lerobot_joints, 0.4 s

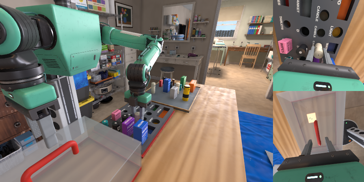R joints 86 97 -87 131 -90 89 -42, 364 -461 409, 0 1 -100, -97 25 0, 46. L joints 80 1 -102 91 79 -78 -12, 472 -127 263, 1 0 -100, 97 -26 0, 29. Torso joints 663. Camera 627 -613 608, -29 88 -39, 95 31 -1
{"right_j1.pos": 85.7, "right_j2.pos": 96.9, "right_j3.pos": -86.6, "right_j4.pos": 130.8, "right_j5.pos": -90.2, "right_j6.pos": 88.6, "right_j7.pos": -41.7, "right_grip.pos": 42, "left_j1.pos": 80.4, "left_j2.pos": 0.9, "left_j3.pos": -102.0, "left_j4.pos": 91.3, "left_j5.pos": 79.4, "left_j6.pos": -78.3, "left_j7.pos": -12.4, "left_grip.pos": 26, "t1.pos": 662.6}

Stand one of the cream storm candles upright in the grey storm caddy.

{"right_j1.pos": 85.7, "right_j2.pos": 96.9, "right_j3.pos": -86.6, "right_j4.pos": 130.8, "right_j5.pos": -90.2, "right_j6.pos": 88.6, "right_j7.pos": -41.7, "right_grip.pos": 42, "left_j1.pos": 80.3, "left_j2.pos": 0.9, "left_j3.pos": -102.0, "left_j4.pos": 91.2, "left_j5.pos": 79.4, "left_j6.pos": -78.3, "left_j7.pos": -12.4, "left_grip.pos": 40, "t1.pos": 662.4}
